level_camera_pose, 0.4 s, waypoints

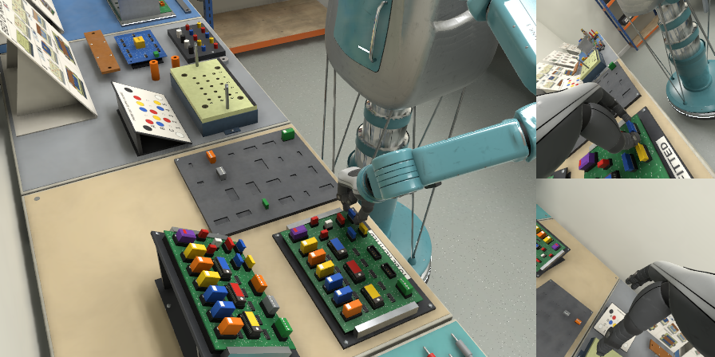R -61 387 936, 0 100 0, -91 0 -42, 96, tips 15 -12 123, 21 106 124, 4 106 125. L 174 745 732, -1 100 3, 46 3 -89, 12, tips 15 -28 124, 16 -66 125, 7 -45 63. Base. Camera 780, 1 67 74, 100 -1 0
R485597484500600500409500458096t500500500i500500500m500500500 L543686433499600503546503411012t500500500i500500500m500500500 B500500500

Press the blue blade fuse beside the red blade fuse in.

L544682433501600498545498411014t501502500i500499500m500501504
